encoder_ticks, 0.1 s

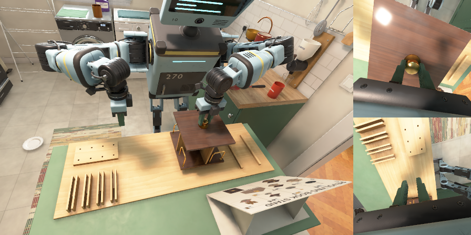R joints 129 70 -91 121 102 -99 142, 401 -338 260, 1 0 -100, -100 1 -1, 22. L joints 141 11 -109 98 -64 75 85, 438 3 242, 0 0 -100, -11 99 0, 31. Torso joints 438. Base. Camera 880 -309 749, -66 27 -70, 25 96 13
3520,2849,1012,3422,3205,919,3659,22,3652,2179,804,3165,1323,2898,3011,31,438,0,0,2048

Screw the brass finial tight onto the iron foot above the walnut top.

3520,2849,1012,3422,3206,919,3659,22,3618,2189,844,3167,1287,2931,2742,22,438,0,0,2048
